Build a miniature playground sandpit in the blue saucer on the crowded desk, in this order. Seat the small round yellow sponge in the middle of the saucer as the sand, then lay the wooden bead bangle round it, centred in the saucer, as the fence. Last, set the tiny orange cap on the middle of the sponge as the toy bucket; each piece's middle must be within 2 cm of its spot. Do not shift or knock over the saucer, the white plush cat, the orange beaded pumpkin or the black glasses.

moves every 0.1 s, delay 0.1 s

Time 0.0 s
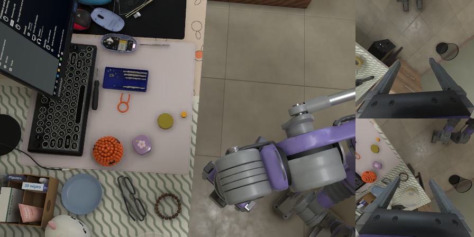C575 R527705268500600500573500432080e625621294 L569712175500600500573500432080e661631221

hold
R498503503499500501500
R495507507498501502500
R490514515496502504500
R485523524494503507500
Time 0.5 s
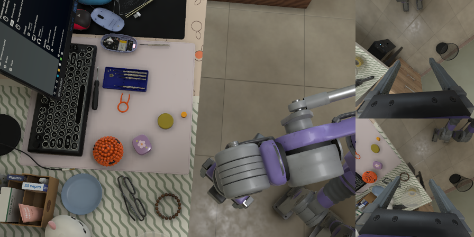C575 R526707269499600499573500431080e625621294 L569712175500600500573500432080e661631221

R481529530493503509500
R479531532492504510500
R478531533491504510500
R478531534491504510500
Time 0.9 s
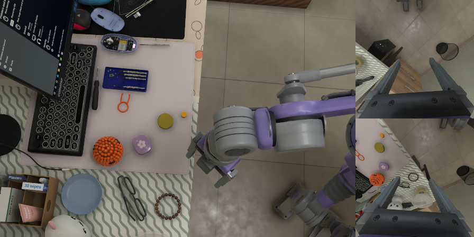C575 R518718281486598488569501428080e624622294 L569712175500600500573500432080e661631221

R477531534492504510500
R478531534492504510500
R478531534491504510500
R478532534491504510500
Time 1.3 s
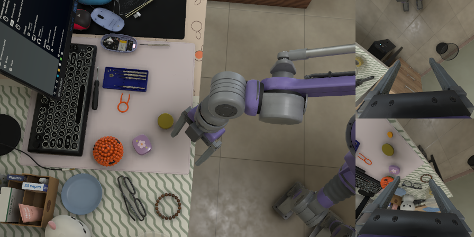C575 R507733297469592475564501423080e613623295 L569712175500600500573500432080e661631221

R479532534493504508500
R480532534496503505500
R482531532498501502500
R485528528500500501500
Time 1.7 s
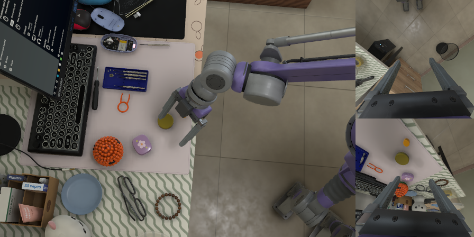C575 R498747312459585468560500420080e595629303 L569712175500600500573500432080e661631221

R489521521
R493513513
R496507507
R498504504
